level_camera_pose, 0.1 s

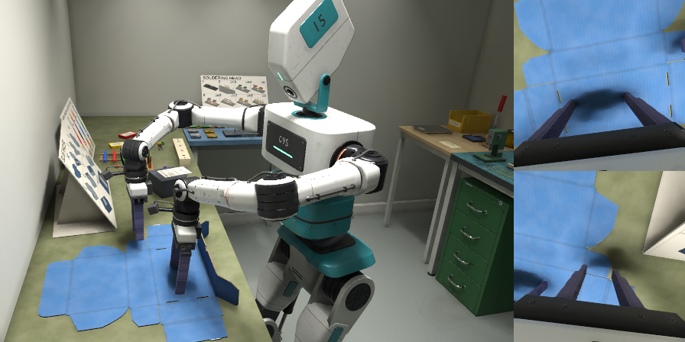R -321 700 1216, 2 100 -7, -36 7 93, 60. L -172 728 1040, -11 99 -3, -28 0 96, 119. Base. Camera 1564, 2 36 93, 100 -6 0
R420675554502600493464507593060 L457682510489599497472500596119 B500500500

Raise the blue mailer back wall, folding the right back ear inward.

R416680553502600494470507595060 L458686510490599497473500596120
